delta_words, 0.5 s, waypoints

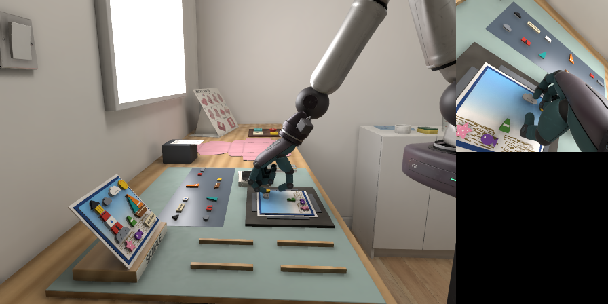R 107 270 742, 12 99 -2, -98 13 15, 15, tips 17 26 106, 17 69 109, 6 43 74, -10 40 66, -21 39 60. Base. Camera 1123, 0 22 98, 100 2 0

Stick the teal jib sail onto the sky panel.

R left 118 up 19 away 18 tipaway 1 cw 1 tipleft 7 open 3t500498500i501501499m500500500r500500499l500500500 B500500500
